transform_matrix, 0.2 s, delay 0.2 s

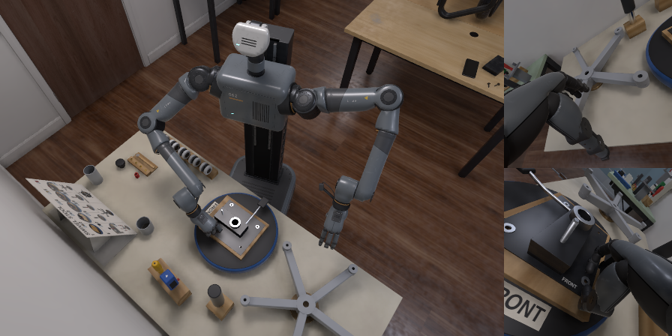R 520 -51 72, 0 0 -100, 32 95 0, 10, tips 17 27 108, 26 64 108, 6 44 70, -13 41 62. L 420 427 201, -1 0 -100, -100 0 1, 96, tips 17 13 122, 29 -106 123, 6 -107 125, -18 -107 121. Base. Camera 1021 329 1516, -50 -18 -84, -33 94 -1
right matrix: -0.946 0.324 0.002 0.520 0.324 0.946 -0.001 -0.051 -0.002 0.000 -1.000 0.072; gripper: 0.010; thumb: 0.017 0.027 0.108; index: 0.026 0.064 0.108; middle: 0.006 0.044 0.070; ring: -0.013 0.041 0.062
left matrix: -0.001 -1.000 -0.006 0.420 -1.000 0.001 0.002 0.427 -0.002 0.006 -1.000 0.201; gripper: 0.096; thumb: 0.017 0.013 0.122; index: 0.029 -0.106 0.123; middle: 0.006 -0.107 0.125; ring: -0.018 -0.107 0.121
base: 0.000 0.000 0.000

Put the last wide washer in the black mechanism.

right matrix: -0.946 0.324 0.002 0.520 0.324 0.946 -0.001 -0.052 -0.002 0.000 -1.000 0.079; thumb: 0.017 0.028 0.107; index: 0.026 0.065 0.108; middle: 0.006 0.044 0.075; ring: -0.013 0.040 0.066
